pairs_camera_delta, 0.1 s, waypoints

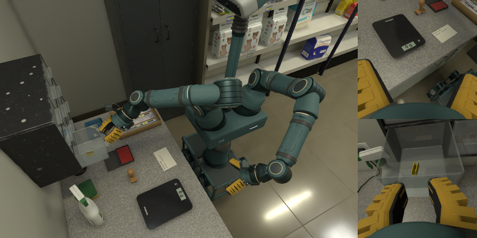R -290 63 946, -72 69 10, -53 -64 56, 32. L 197 229 940, -79 23 56, 24 -73 64, 87. Camera 1990, 0 -66 -75

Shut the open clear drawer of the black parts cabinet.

R: position x=-44 y=+16 z=-14 rotation rx=+1.0 ry=+1.3 rz=-1.5 grip=-2 | L: position x=+0 y=+0 z=+0 grip=+1
